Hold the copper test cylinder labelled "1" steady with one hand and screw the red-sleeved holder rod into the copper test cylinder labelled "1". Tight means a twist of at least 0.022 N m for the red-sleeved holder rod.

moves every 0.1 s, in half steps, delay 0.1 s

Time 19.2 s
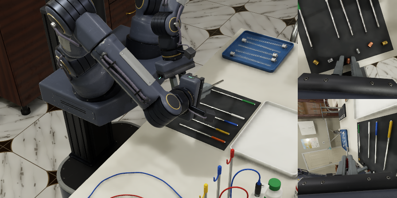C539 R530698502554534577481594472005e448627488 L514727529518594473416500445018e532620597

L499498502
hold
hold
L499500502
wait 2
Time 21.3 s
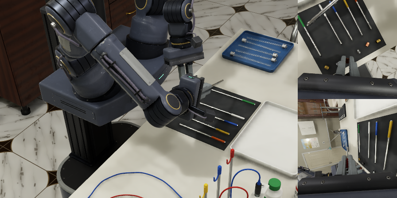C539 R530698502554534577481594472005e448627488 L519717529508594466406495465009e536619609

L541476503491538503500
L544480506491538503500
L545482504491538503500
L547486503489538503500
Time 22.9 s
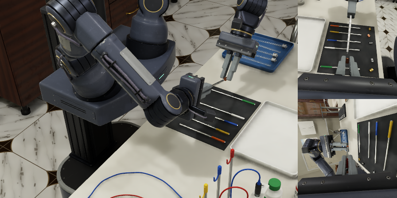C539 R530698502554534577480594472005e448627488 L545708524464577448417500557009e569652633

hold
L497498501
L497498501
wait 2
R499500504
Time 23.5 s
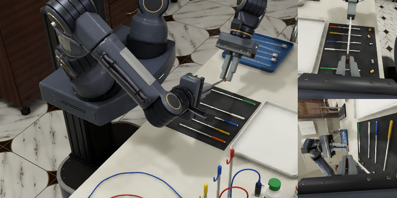C539 R530698502554534577481594472005e448627488 L545708524464577448418500557009e569652632

R502502507
R504502508
R502502507
R500500506
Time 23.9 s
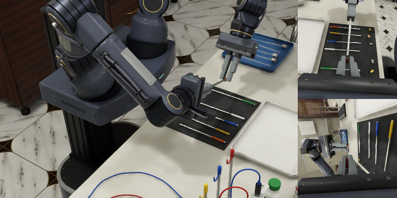C539 R531699503554534577480594472005e449627488 L545708524464577448417500557009e569652632

R501500504
R501500504
R501500504
R501500504
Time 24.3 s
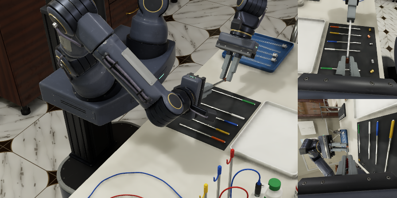C539 R531699504554534577480594472005e449627488 L545708524464577448417500556009e569652632

R503500505
hold
R503498505
R497498501
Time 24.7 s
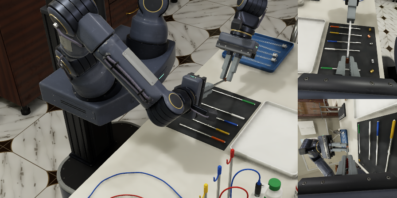C539 R532699504554534577480594472005e449627488 L545709524464577448417500556009e569652632

hold
hold
hold
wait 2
R501498503524516535500
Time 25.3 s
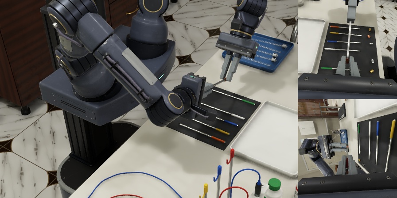C539 R532699504554534577480594472005e449627488 L545708524464577448418500557009e569652632

R501498504550532571500
R501498504562540588500
R499500504561540589500
R499500502562540588500
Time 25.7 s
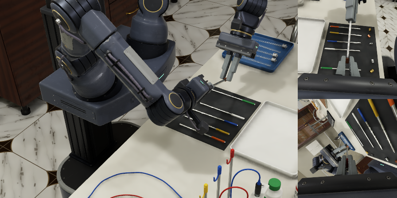C539 R532699504554535577430569518005e451626490 L545709524464577448418500557009e569652632

R499500502562540588500
R501498503561540589500
R501498504561540589500
R499500504563540590500
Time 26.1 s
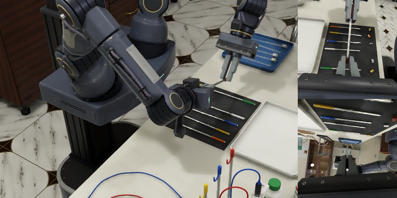C539 R532699504553535577418500557005e454625492 L545708524464577448418500557009e569652632

R499500504562540588500
R499500502563540590500
R499498502561540589500
R499498502561540589500
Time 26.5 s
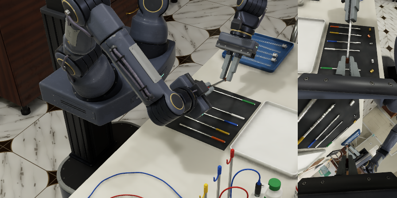C539 R532699504553535577460430559005e457624494 L545709524464578448418500557009e569652632

R497498501560540587500
R497498501561540589500
R498498499557536582500 L499500502
R498498499537524554500
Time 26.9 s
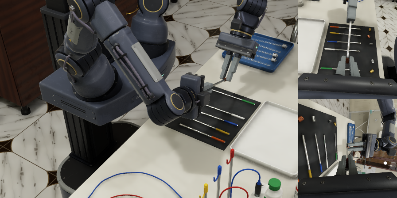C539 R532699504553535577520406529005e459624496 L545708524464577448418500557009e569652632

hold
R496498501503502503500
hold
R498498499500500500510
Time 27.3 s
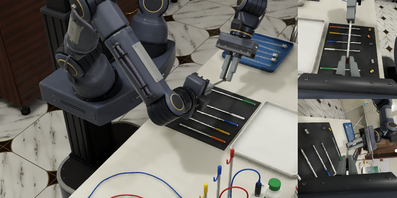C539 R531699504553535577536408516005e460623497 L545709524464577448418500557009e569652632

R498498499500500500508
hold
hold
R497498501496496492500e508500502
R499498502476484465500
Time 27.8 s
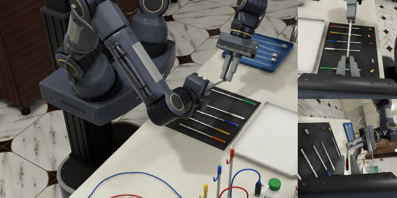C539 R531699504553535577536408516013e460623497 L545709524464577448417500556009e569652632

R499498502454470434500
R497498501443462416500
R498498499441462416500
R497500501440462413500
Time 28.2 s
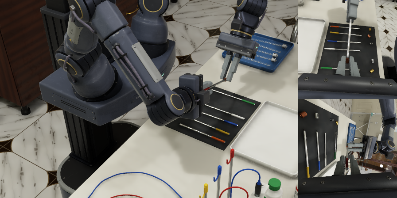C539 R531699504553534578485414548013e458624495 L545709524464577448417500556009e569652632

R499498502440460413500
R499500502440460413500
R499498502440460413500
R497498501442462414500
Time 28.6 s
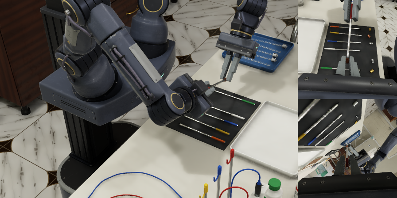C539 R532699504553535578429467563013e455625493 L545709524464577448417500557009e569652632

R497500501441462416500
R497500501441462416500
R499498502442460414500
R498498499440460413500
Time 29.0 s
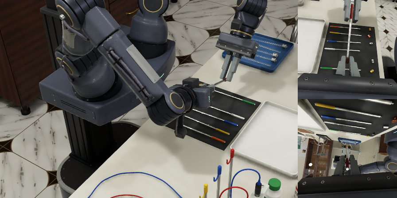C539 R531699504553535577417540538013e452626491 L545709524464577448417500557009e569652632

R500498500441462416500
R497498501440460413500
R499500502440460413500
R499498502442462414500
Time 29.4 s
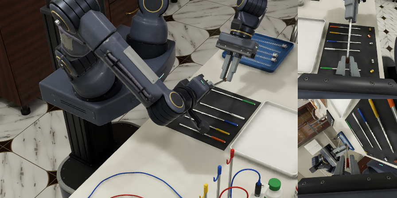C539 R531699504553535577455589490013e449627488 L545709524464577448417500557009e569652632

R497498501442462414500e492506493
R497498501440462413500
R499498502441462416500
R499498502439462415500
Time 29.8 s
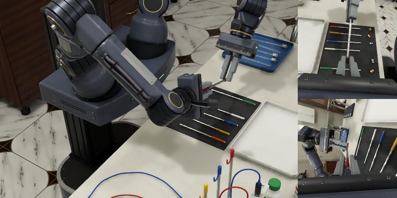C539 R531699504553535577522582448013e447628486 L545709524464577448417500557009e569652632

R497500501441462416500
R497498501441462416500
R500498500441460416500
R499498502442460414500
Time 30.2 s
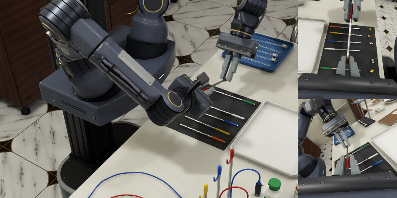C539 R531699504553535577574525437013e444630484 L545709524464577448417500557009e569652632

R499500502440462413500
R497500501441464416500
R497498501445464419500
R497498501465476446500
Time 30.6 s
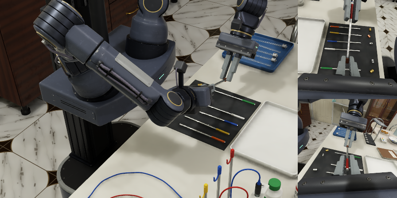C539 R531699504553535577581453465013e440633480 L545709524464577448417500557009e569652632

R499498502487490481500
hold
hold
hold
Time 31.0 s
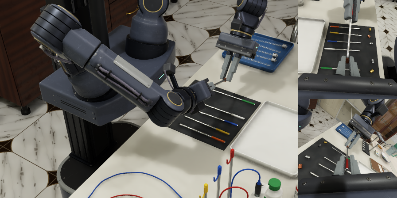C539 R531699504553535578575438477013e440634480 L545709524464577448417500556009e569652632

hold
R497498501500500500487
hold
hold
R499500502
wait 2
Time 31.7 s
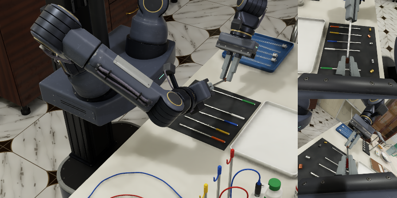C539 R531699504553534578575438477005e440634480 L545709524464577448417500556009e569652632

R499498502513510519500
R499498502535524554500
R499498502554536579500
R499500502559540589500
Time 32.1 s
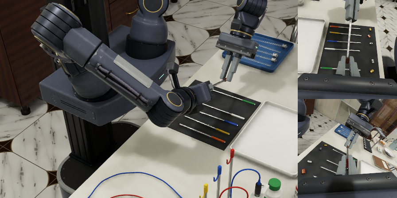C539 R531699504553534578583463459005e441632481 L545709524464577448417500556009e569652632

R499500502559540589500
R499500502561540591500
R499500502561540591500
R497500501559538589500
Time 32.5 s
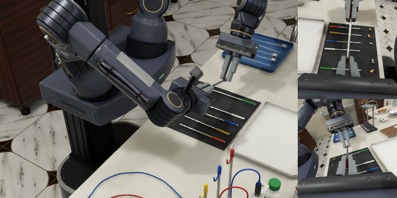C539 R532699504554534577566539436005e445630484 L545709524464577448418500557009e569652632

R497500501559538589500e522488516
R497500501559538589500
R499500504559538589500
R497500503561538591500
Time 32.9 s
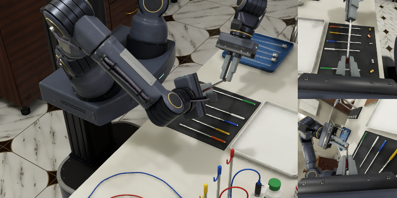C539 R532699504554535577507589455005e448627487 L545709524464577448418500557009e569652632

R497498503561538591500
R497498503559538589500
R497498503563540590500
R499498504563538590500
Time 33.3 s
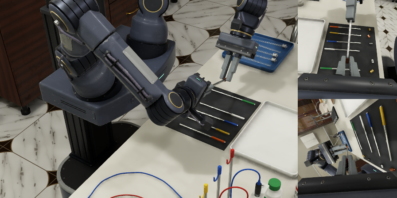C539 R531699504553535577448586496005e450626489 L545709524464577448418500557009e569652632

R499498502563538590500
R499498502562538588500
R497498503563540590500
R497498503561540589500
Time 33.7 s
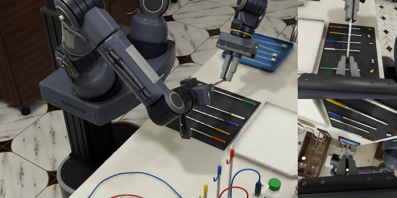C539 R532699504553535577415529545005e453625491 L545708524464577448417500556009e569652632

R497498501561540589500
R499498502563540590500
R499498502563540590500
R499498502562538588500
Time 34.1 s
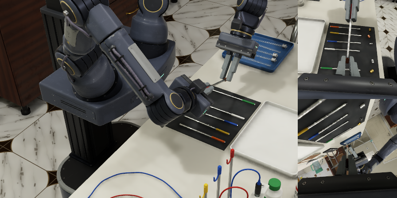C539 R531699504553535577439453563005e456624494 L545709524464577448417500556009e569652632

R497498501562540588500
R499498502561540589500e521498513
R499498502560540587500
R499498502562540588500
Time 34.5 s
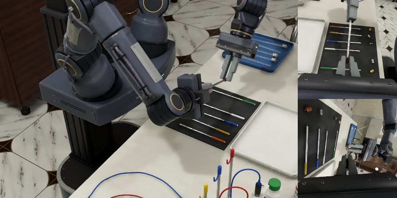C539 R531699504553535578511407535005e460623497 L545709524464577448417500556009e569652632

R497498501548532571500
R498498499524516535500
hold
hold
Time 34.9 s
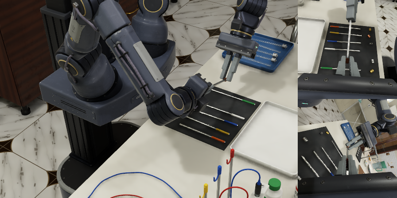C539 R531699504553535577550414504005e461623498 L545709524464577448417500556009e569652632

hold
hold
hold
R498500499
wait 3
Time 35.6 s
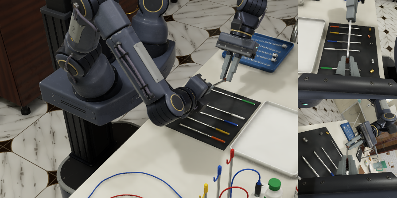C539 R531699504553534578550414504005e461623498 L545709524464577448417500556009e569652632

R498498499500500500510
R498498499500500500508
hold
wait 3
R497498501487492481500
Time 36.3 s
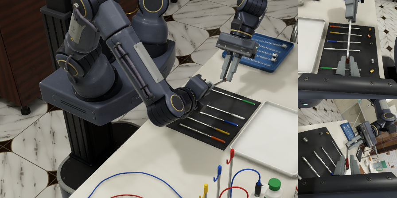C539 R531699503553534578550414504013e461623497 L545709524464577448418500557009e569652632

R499498502463476446500
R499500502446466421500
R497498501439460411500
R497498501439460411500
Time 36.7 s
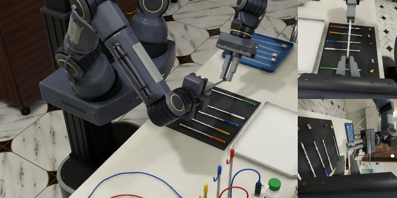C539 R531699504553534578510407534013e459624496 L545709524464577448417500557009e569652632

R497498501437460410500
R499498502437460410500
R499498502437458410500
R499500502439460411500
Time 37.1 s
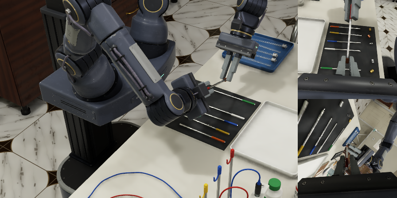C539 R531699504553535577445445563013e456624493 L545709524464577448417500557009e569652632

R497500501439458409500
R497500501439458411500e494504492
R499498502439460411500
R499498502439460411500
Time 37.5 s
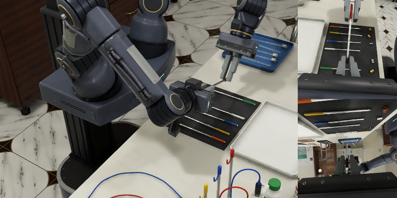C539 R531699504552535578415520548013e454625492 L545709524464577448417500556009e569652632

R497498501439460411500
R498498499439460411500
R497498501437460410500
R499498502438460412500
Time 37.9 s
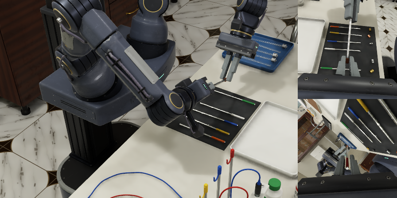C539 R531699503553535577442581503013e450626489 L545709524464577448417500557009e569652632

R499498502439460411500
R499500502439458411500
R497500501439458411500
R498498499441460411500
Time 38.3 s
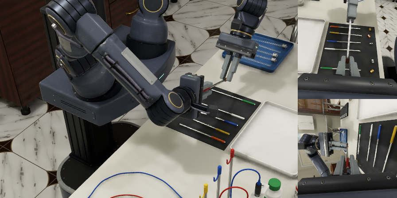C539 R531699504553535577507589455013e447628486 L545709524464577448417500557009e569652632

R497498501439460411500
R499498502438462412500
R499498502439460411500
R499498502439460411500e491510489
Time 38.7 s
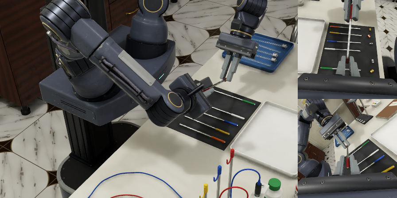C539 R531699504553535577567538436013e444630484 L545709524464577448417500557009e569652632

R497500501437460410500
R497498501440460413500
R497498501441460411500
R499498502453470430500
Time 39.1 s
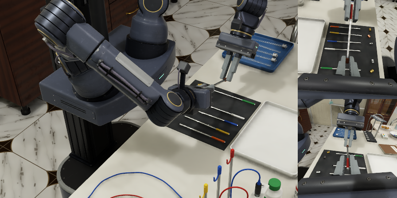C539 R531699504553535578584463460013e441633481 L545709524464577448417500557009e569652632

R499500502474484462500
hold
hold
hold
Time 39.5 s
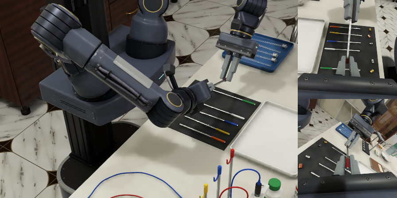C539 R531699504553534577575438476013e440634480 L545709524464577448417500556009e569652632

R497498501500500500487
hold
R499498502
R499498502
hold
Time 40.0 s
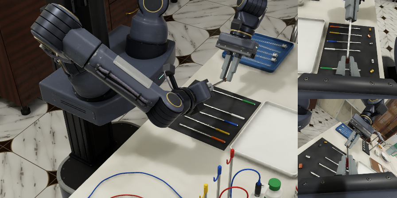C539 R531699504553534577575438476005e440634480 L545709524464577448417500556009e569652632

hold
R499498502512508521500
R499498502537524554500
R499500502554536579500
R499500502559540589500
